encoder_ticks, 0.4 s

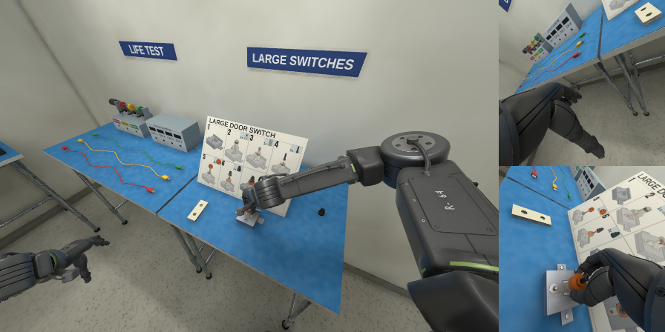R joints 97 36 -117 118 43 -59 88, 500 -87 59, -1 0 -100, 97 22 -1, 24, tips 12 21 104, 20 57 105, 5 57 105, -8 33 49, -18 33 45. L joints -10 104 -27 123 32 -27 74, 416 386 36, 0 0 -100, -100 0 0, 81, tips 13 10 103, 18 -89 104, 3 -90 105, -11 -90 102, -24 -88 86. Torso joints 727. Base. Head -10 40. Camera 150 -28 562, 75 -13 -65, -17 -99 -1
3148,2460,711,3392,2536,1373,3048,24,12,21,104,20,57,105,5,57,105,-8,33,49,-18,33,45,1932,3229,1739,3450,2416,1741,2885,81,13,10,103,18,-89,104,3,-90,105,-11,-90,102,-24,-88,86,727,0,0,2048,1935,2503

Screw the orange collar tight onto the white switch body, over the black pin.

3214,2249,636,3304,2730,1125,3571,9,15,38,99,18,47,102,4,49,102,-8,34,48,-18,34,44,1934,3221,1739,3448,2421,1737,2874,81,13,10,103,18,-89,104,3,-89,105,-11,-90,102,-24,-88,86,729,0,0,2048,1934,2503
